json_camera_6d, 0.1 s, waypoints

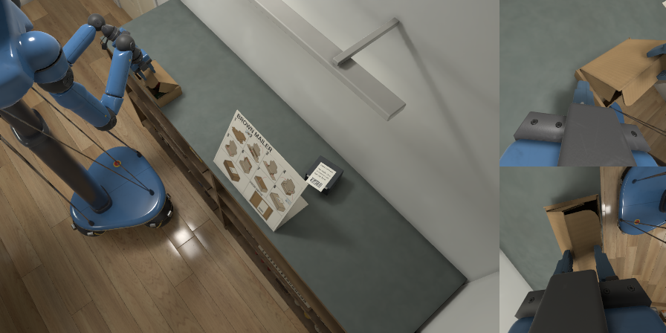R -467 -427 1821, 17 32 93, -75 65 -8, 43. L -534 -553 1911, 68 42 60, -7 86 -51, 0. Base. Camera 1574, -2 -45 -89
{"right": {"position": [-0.467, -0.427, 1.821], "rotation": [0.633, 0.687, -0.357, -0.754, 0.652, -0.084], "gripper": 0.043}, "left": {"position": [-0.534, -0.553, 1.911], "rotation": [0.727, -0.305, -0.615, -0.072, 0.857, -0.510], "gripper": 0.000}, "base": [0.000, 0.000, 0.000]}

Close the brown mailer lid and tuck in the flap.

{"right": {"position": [-0.466, -0.427, 1.822], "rotation": [0.635, 0.682, -0.363, -0.750, 0.657, -0.077], "gripper": 0.043}, "left": {"position": [-0.507, -0.561, 1.918], "rotation": [0.734, -0.135, -0.666, -0.286, 0.827, -0.483], "gripper": 0.000}, "base": [0.000, 0.000, 0.000]}
